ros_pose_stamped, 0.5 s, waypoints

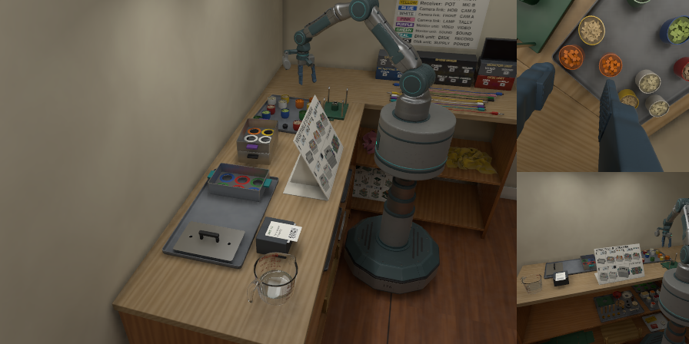R 611 -242 153, 0 1 -100, 91 42 0, 58. Base. Camera 154 1936 1116, 26 -77 -58, -95 -30 -3
pose: {position: {x: 0.6112, y: -0.2417, z: 0.1529}, orientation: {x: -0.539, y: -0.843, z: -0.003, w: 0.001}}
gripper: {position: 0.0580}
base: {forward: 0.0000, left: 0.0000, turn_left: 0.000}

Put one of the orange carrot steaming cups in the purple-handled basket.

pose: {position: {x: 0.6115, y: -0.2405, z: 0.1529}, orientation: {x: -0.539, y: -0.843, z: -0.002, w: 0.001}}
base: {forward: -0.0001, left: -0.0282, turn_left: 0.000}
